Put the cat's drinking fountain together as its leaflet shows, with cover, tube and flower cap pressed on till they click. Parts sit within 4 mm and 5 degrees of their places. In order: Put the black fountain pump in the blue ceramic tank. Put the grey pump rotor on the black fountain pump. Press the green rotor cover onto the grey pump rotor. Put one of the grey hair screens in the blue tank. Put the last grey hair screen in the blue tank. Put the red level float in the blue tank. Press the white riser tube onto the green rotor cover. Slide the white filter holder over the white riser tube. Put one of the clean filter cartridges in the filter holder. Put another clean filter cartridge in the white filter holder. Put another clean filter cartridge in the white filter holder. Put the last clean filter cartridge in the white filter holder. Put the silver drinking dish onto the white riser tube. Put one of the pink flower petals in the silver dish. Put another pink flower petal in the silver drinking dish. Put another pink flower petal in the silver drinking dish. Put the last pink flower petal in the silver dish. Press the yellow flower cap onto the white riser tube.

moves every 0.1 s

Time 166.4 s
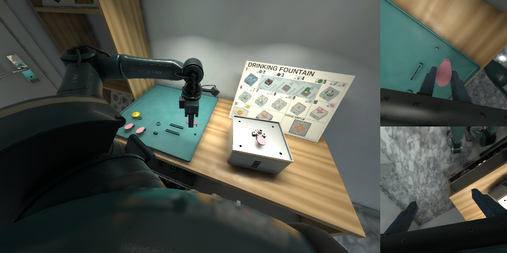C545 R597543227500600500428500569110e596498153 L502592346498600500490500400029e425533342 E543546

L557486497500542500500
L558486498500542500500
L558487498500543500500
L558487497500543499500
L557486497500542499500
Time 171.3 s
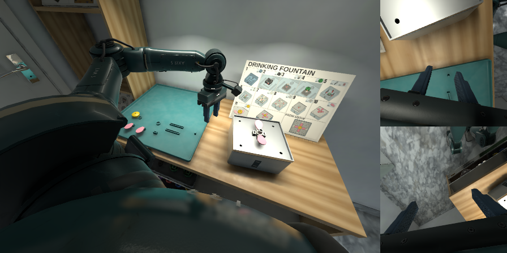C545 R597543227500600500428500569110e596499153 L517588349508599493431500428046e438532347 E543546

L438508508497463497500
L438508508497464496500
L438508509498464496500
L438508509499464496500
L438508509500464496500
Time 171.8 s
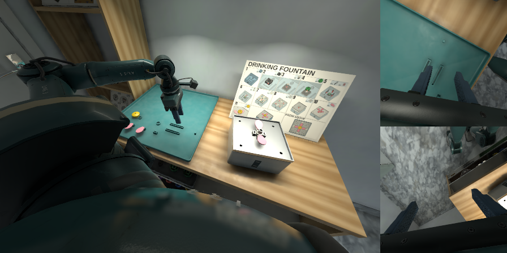C545 R597543227500600500428500569110e596499153 L484592354519598498492500400046e404538326 E543546

L438507509500464496500e459512444
L437507510501464496500
L437508510501464496500
L436509510502464496500e479508445
L436508511503464497500e484509448
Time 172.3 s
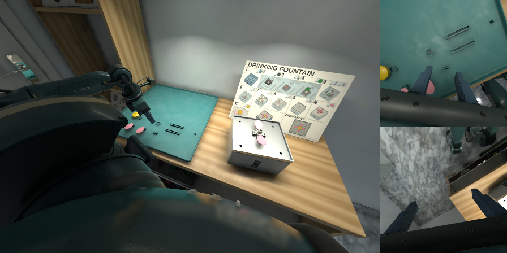C545 R597543227500600500428500569110e596499153 L451597359523596515555499417046e386544296 E543546

L437508511503464497500e490508455
L438509510503465498500e494506462
L448513508503471499500
L466518505503481499500
L483516503502491500500
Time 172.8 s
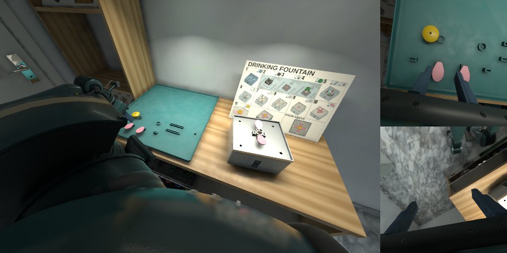C545 R597543227500600500428500569110e596499153 L422603364515594531591499458046e383547278 E543546

L494508501
L499502500500499500500
hold
hold
L500509499500500501500
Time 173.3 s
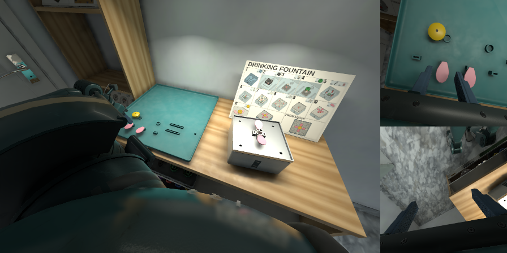C545 R597543227500600500428500569110e596499153 L421605364514594532592499461046e383547277 E543546

L500518498e501505501
L500521498
L500519499500499500500
L500512499
hold
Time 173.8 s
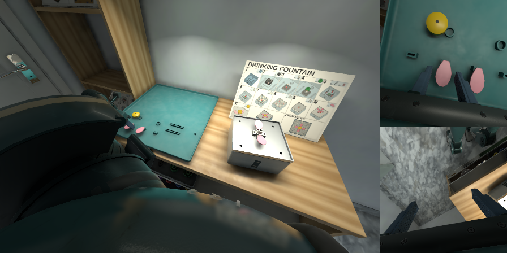C545 R597543227500600500428500569110e596499153 L421614363513594532593500462046e383549278 E543546

hold
hold
L501500500500500500460
L501500500500500500460
L500500500500501500460
L500499501500501500466
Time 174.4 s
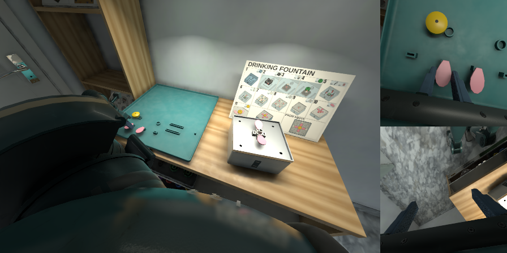C545 R597543227500600500428500569110e596499153 L421614363513594532592500462030e383548278 E543546

hold
L500500500
L500493500
L500480500
L509471499500497500500e500497501
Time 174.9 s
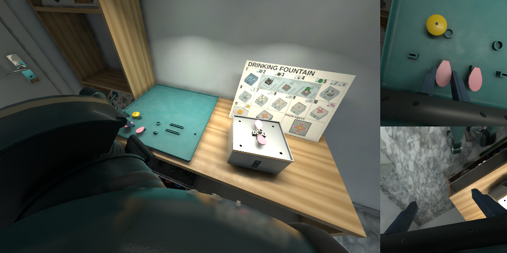C545 R597543227500600500428500569110e596499153 L421610363513594532592500461029e383547278 E543546

L526470498500491500500e501498510
L542476496499487500500e502497522
L550484495499485500500e503496531
L553489494500483500500e507498540
L554491493500483500500e512497548
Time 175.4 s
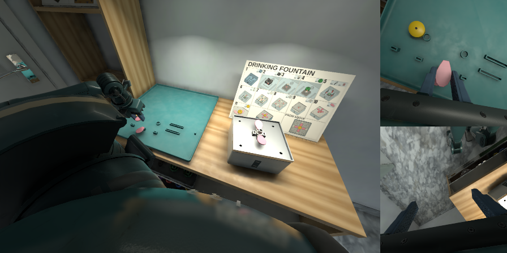C545 R597543227500600500428500569110e596499153 L442599361505594533599500484029e385546290 E543546

L554491493499483500500
L554491492499483500500
L554491492499483499500
L554491492500482499500
L554490491500482500500
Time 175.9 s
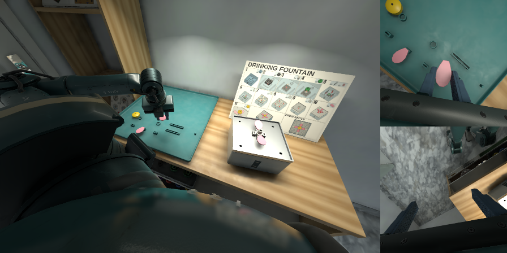C545 R597543227500600500428500569110e596499153 L471594357495594533599500515029e400540322 E543546

L554490490499483500500
L554491490499483499500
L553491490500483499500
L554491489500483500500e566484531
L554490489500483500500e566485523
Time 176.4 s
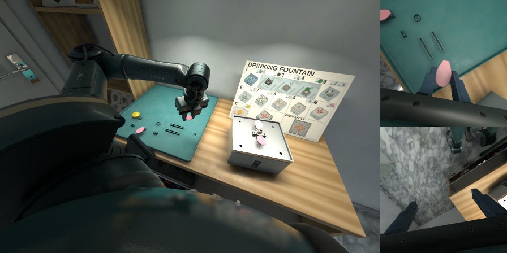C545 R597543227500600500428500569110e596499153 L499590351485595529589500545029e433532345 E543546

L554490488500483499500e565486515
L554491488500483499500
L554490488500483499500
L554491487499483499500
L553491486500484499500e559491492
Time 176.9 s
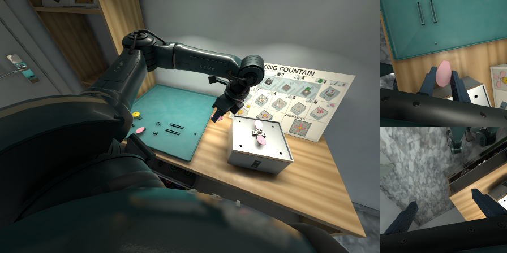C545 R597543227500600500428500569110e596499153 L528584344477595522571500571029e467526349 E543546

L553491486500484499500e558485486
L553490486500483499500e556480480
L553490485500483499500e555484476
L553491485500483499500e554488471
L554491485500484499500e554493466
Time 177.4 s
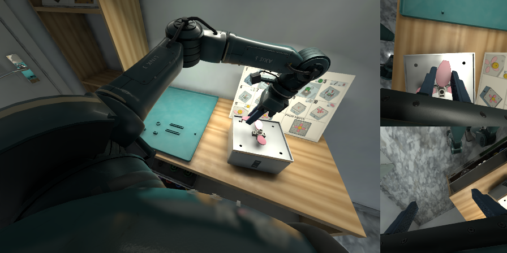C545 R597543227500600500428500569110e596499153 L556579336472595514545501589029e497518338 E543546

L552496486500484499500e552496461
L548506486500485499500e549507460
L535517490501489499500
L517526495
L503523500
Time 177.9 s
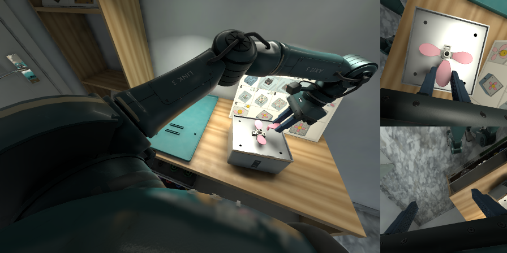C545 R597543227500600500428500569110e596499153 L577584330470595508525500597029e518523321 E543546

L499512502
L499503501
hold
hold
L500501500
L500503500
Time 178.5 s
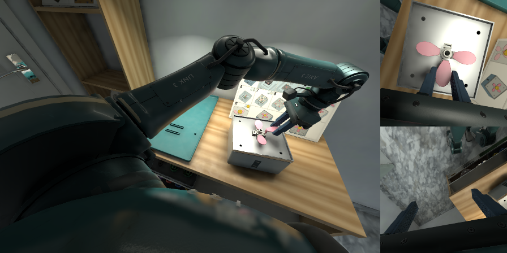C545 R597543227500600500428500569110e596499153 L577587330470595508525500597029e518524322 E543546

L500505500
L500506500500500501500
L500506500
L500505500
L500505500
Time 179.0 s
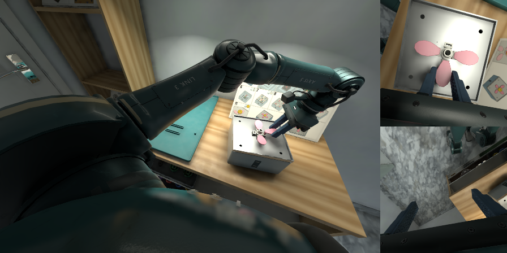C545 R597543227500600500428500569110e596499153 L577590330469595508525500597029e519526321 E543546

L500505500
L500506500
L500506500
L500504500
L500502500
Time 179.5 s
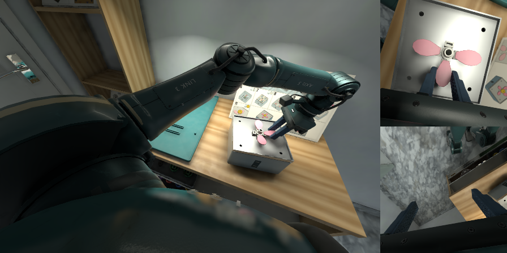C545 R597543227500600500428500569110e596499153 L577592330469595508525500597029e519527321 E543546

hold
hold
L500500500
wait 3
L500500500500500500517
hold
hold
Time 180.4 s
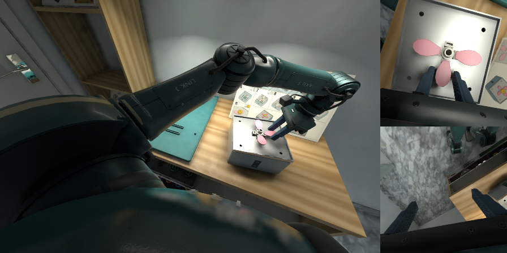C545 R597543227500600500428500569110e596499153 L577592330469595508525500597041e519527321 E543546

hold
L500497500
L500485500
L495477502499502499500
L479479505499508498500
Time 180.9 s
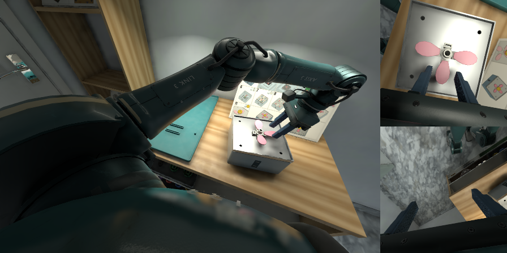C545 R597543227500600500428500569110e596499153 L576587330470595508526500596046e518524322 E543546

L463486508499513498500
L451495510499517497500
L444504511498519497500
L441508512497521497500
L440508512497521497500
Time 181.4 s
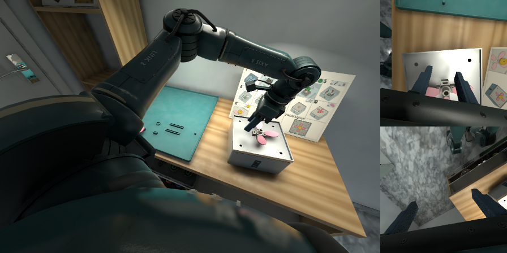C545 R597543227500600500428500569110e596499153 L551585336479597514555500584046e490515341 E543546

L440509511497521497500
L440509511497521498500
L441509511497521498500
L441509511497521498500
L440509511497521498500e426515495
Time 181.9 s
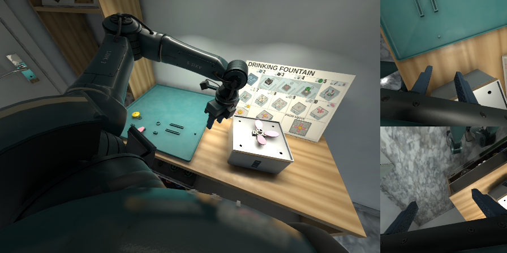C545 R597543227500600500428500569110e596499153 L519590342490598515583500556046e452519348 E543546

L440508511496521499500e426518487
L441508510496520499500e426523479
L441509510496520499500
L440509511496521500500
L439509511496521500500
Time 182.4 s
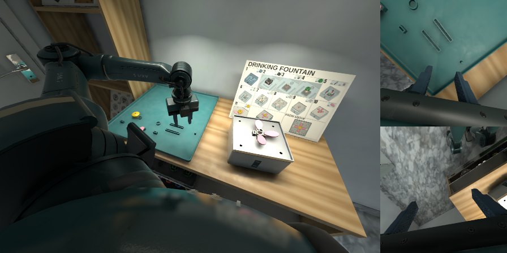C545 R597543227500600500428500569110e596499153 L487594348498599510598500521046e414533335 E543546

L440508510496521500500
L440508511497521501500
L439509511497521501500
L438509511496521501500e476527454
L440510510496520502500e483520461
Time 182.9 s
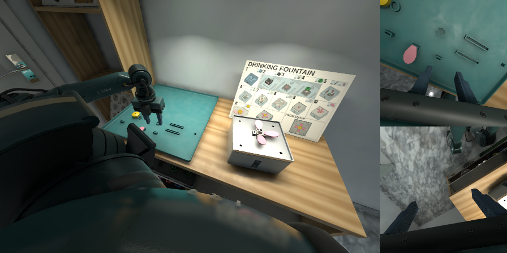C545 R597543227500600500428500569110e596499153 L455599353501600504598499482046e392551309 E543546

L444512510497519502500e488513468
L458515508498514502500e492506478
L474517505498509501500e496503488
L488512503
L496505501
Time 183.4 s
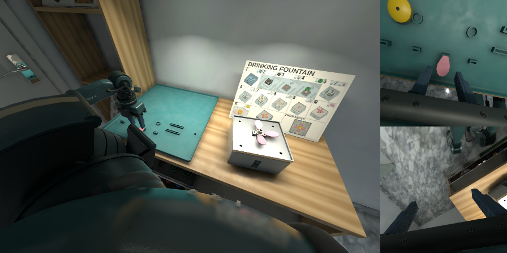C545 R597543227500600500428500569110e596499153 L437606356500600499592500461046e389555298 E543546

hold
hold
L501509500
L501518499501499500500
L500521499
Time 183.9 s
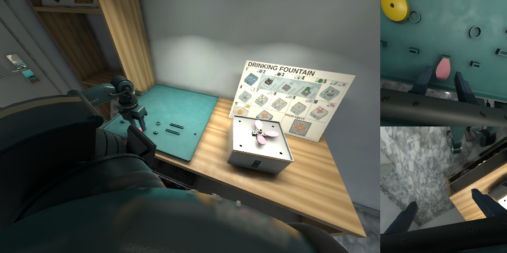C545 R597543227500600500428500569110e596499153 L437611356500600500592500462046e389555298 E543546

L500518499
L500511500
hold
L500500500
hold
L500500500500500500460
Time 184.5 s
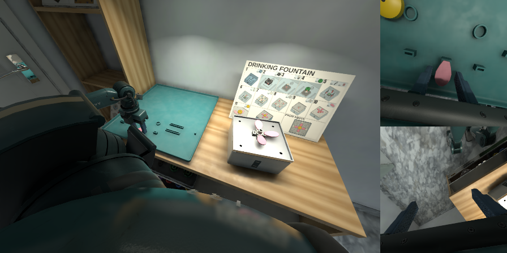C545 R597543227500600500428500569110e596499153 L437615356500600500592500462046e388555298 E543546

L500500500500500500460
L500500500500500500460
hold
L500498500e500504498
L500487500e500502499
